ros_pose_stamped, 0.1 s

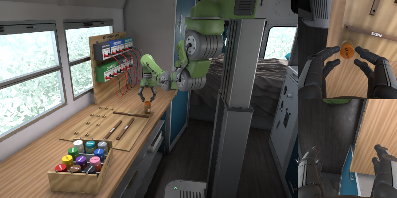R 150 -595 169, 0 0 -100, 100 2 0, 126, tips 18 -74 147, 18 74 147, -18 74 147, -18 -74 147. L 364 -254 112, 0 1 -100, 100 6 0, 35, tips 19 26 146, 18 -25 147, -18 -26 146, -18 26 147. Base. Camera 169 1059 634, 13 -92 -37, -99 -14 0
right_pose: {position: {x: 0.1504, y: -0.5954, z: 0.1687}, orientation: {x: -0.699, y: -0.715, z: -0.001, w: 0.002}}
right_gripper: {position: 0.1261}
right_thumb: {thumb_x: 0.0184, thumb_y: -0.0739, thumb_z: 0.1467}
right_index: {index_x: 0.0184, index_y: 0.0737, index_z: 0.1467}
right_middle: {middle_x: -0.0184, middle_y: 0.0737, middle_z: 0.1467}
right_ring: {ring_x: -0.0184, ring_y: -0.0737, ring_z: 0.1467}
left_pose: {position: {x: 0.3640, y: -0.2535, z: 0.1119}, orientation: {x: -0.684, y: -0.729, z: -0.005, w: 0.003}}
left_gripper: {position: 0.0354}
left_thumb: {thumb_x: 0.0185, thumb_y: 0.0261, thumb_z: 0.1463}
left_index: {index_x: 0.0184, index_y: -0.0253, index_z: 0.1468}
left_middle: {middle_x: -0.0184, middle_y: -0.0257, middle_z: 0.1461}
left_ring: {ring_x: -0.0184, ring_y: 0.0256, ring_z: 0.1468}
base: {forward: 0.0000, left: 0.0000, turn_left: 0.000}

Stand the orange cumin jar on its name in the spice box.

right_pose: {position: {x: 0.1505, y: -0.5947, z: 0.1693}, orientation: {x: -0.699, y: -0.715, z: -0.001, w: 0.002}}
right_ring: {ring_x: -0.0184, ring_y: -0.0736, ring_z: 0.1467}
left_pose: {position: {x: 0.3653, y: -0.2534, z: 0.1100}, orientation: {x: -0.684, y: -0.729, z: -0.003, w: -0.001}}
left_thumb: {thumb_x: 0.0183, thumb_y: 0.0269, thumb_z: 0.1461}
left_index: {index_x: 0.0184, index_y: -0.0252, index_z: 0.1468}
left_ring: {ring_x: -0.0184, ring_y: 0.0255, ring_z: 0.1469}
